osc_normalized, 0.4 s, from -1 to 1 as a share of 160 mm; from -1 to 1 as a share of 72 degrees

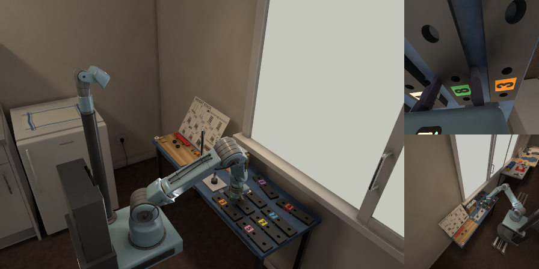R 559 -4 14, 0 0 -100, -100 0 0, 55. Base. Camera -249 -862 1108, 48 72 -50, 84 -54 3

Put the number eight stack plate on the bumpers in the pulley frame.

[0.040, 0.069, 0.254, 0.000, 0.000, 0.000, 0.58, 0.000, 0.000, 0.000]
